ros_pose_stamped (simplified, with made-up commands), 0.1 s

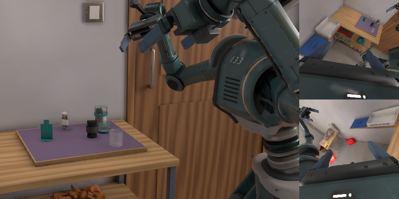R 374 -181 434, 28 86 -42, 84 -44 -33, 110. L 340 364 499, 53 -61 -59, -76 -65 -2, 110. Base. Camera 428 1262 608, -6 -97 -24, -100 6 3
right_pose: {position: {x: 0.3745, y: -0.1808, z: 0.4344}, orientation: {x: -0.762, y: -0.360, z: -0.370, w: 0.390}}
right_gripper: {position: 0.1100}
left_pose: {position: {x: 0.3397, y: 0.3635, z: 0.4986}, orientation: {x: 0.807, y: -0.379, z: 0.413, w: 0.184}}
left_gripper: {position: 0.1100}
base: {forward: 0.0000, left: 0.0000, turn_left: 0.000}

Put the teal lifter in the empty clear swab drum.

right_pose: {position: {x: 0.3750, y: -0.1809, z: 0.4342}, orientation: {x: -0.762, y: -0.359, z: -0.370, w: 0.390}}
left_pose: {position: {x: 0.3404, y: 0.3634, z: 0.4983}, orientation: {x: 0.808, y: -0.379, z: 0.413, w: 0.184}}
base: {forward: 0.0031, left: -0.0202, turn_left: 0.071}
